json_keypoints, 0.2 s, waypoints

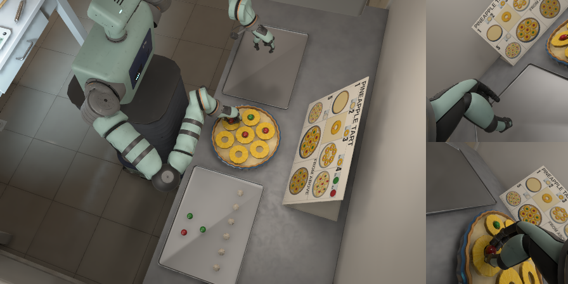R 455 -38 43, 0 0 -100, 97 26 0, 16, tips 14 24 105, 21 53 106, 6 53 106. L 503 243 135, -1 0 -100, -100 0 0, 24, tips 13 -14 105, 13 -65 106, 5 -37 62. Base. Camera 694 -605 1293, -20 34 -92, 94 32 -9
{"right": {"points": [454.6, -38.2, 163.4, 437.1, -42.8, 43.4, 472.3, -33.4, 43.4], "thumb": [13.6, 24.1, 105.0], "index": [20.6, 53.4, 105.8], "middle": [5.9, 52.8, 105.7]}, "left": {"points": [504.1, 243.1, 254.6, 481.6, 242.9, 134.7, 525.4, 242.7, 134.5], "thumb": [12.8, -14.3, 104.7], "index": [13.0, -64.5, 105.5], "middle": [5.0, -36.7, 62.2]}, "base": [0.0, 0.0, 0.000]}

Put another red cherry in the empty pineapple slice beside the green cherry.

{"right": {"points": [454.8, -38.2, 167.3, 434.0, -43.7, 47.3, 475.6, -32.6, 47.3], "thumb": [13.6, 19.1, 105.0], "index": [20.6, 58.4, 105.9], "middle": [5.9, 57.3, 105.7]}, "left": {"points": [504.3, 243.1, 254.6, 481.8, 243.0, 134.7, 525.6, 242.8, 134.5], "thumb": [13.3, -14.2, 104.7], "index": [13.0, -65.2, 105.5], "middle": [5.2, -36.3, 61.8]}, "base": [-0.2, 0.0, 0.000]}
